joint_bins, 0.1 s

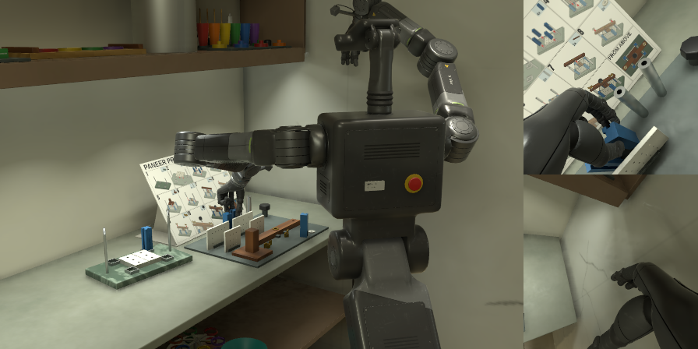R joints 128 15 -84 50 -94 95 -145, 566 -114 1407, 0 0 -100, 100 0 0, 96, tips 15 -12 123, 21 106 124, 4 106 125, -13 107 122, -28 104 102. L joints 82 50 -102 94 43 -66 88, 550 302 899, 0 0 -100, -89 -45 0, 22, tips 15 -27 125, 24 -63 126, 6 -64 126, -10 -40 66, -21 -39 60. Torso joints 350. Base. Camera -1399 559 1515, 96 -18 -24, -18 -98 -1

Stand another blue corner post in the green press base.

128 128 128 128 128 128 128 255 128 128 128 128 128 128 128 128 128 128 128 128 128 128 128 128 128 128 128 128 128 128 11 128 122 126 127 131 127 128 131 127 128 128 127 128 128 127 128 128 128 128
